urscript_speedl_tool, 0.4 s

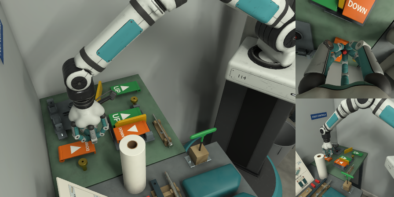R -185 679 545, 1 100 0, -23 0 -97, 17, tips 0 -16 145, 15 -5 144, 10 13 145, -9 14 145, -16 -5 145. Base. Camera 754, 0 69 73, 100 0 0

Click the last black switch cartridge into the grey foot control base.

speedl(in_tool([-0.165, -0.164, -0.002, -0.01, -0.01, 0.62]), a=5)
rq_move(220)
set_thumb([0.000, 0.000, 0.000])
set_index([0.000, 0.000, 0.000])
set_middle([0.000, 0.000, 0.000])
set_ring([0.000, 0.000, 0.000])
set_little([0.000, 0.000, 0.000])
set_base([0.000, 0.000, 0.000])
